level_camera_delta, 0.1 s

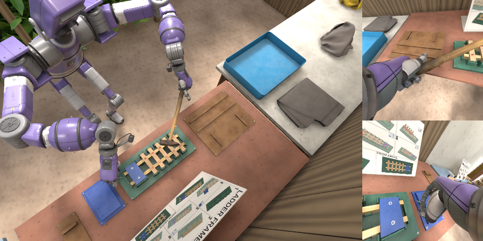R -191 877 145, 5 99 -12, -6 -12 -99, 0, tips 18 40 107, 20 51 108, 6 44 68, -10 41 61. L 51 887 564, -35 91 -22, -92 -30 24, 0, tips 64 -96 79, 22 -38 63, 5 -41 52, -12 -41 47. Base. Camera 1770, 7 90 42, 100 -8 0

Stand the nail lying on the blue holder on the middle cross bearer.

R514496503489479510500t500503499i500497499m500500500r500500500 L499500495504506527500t500500502i500499496m500496500r500499499 B500500500
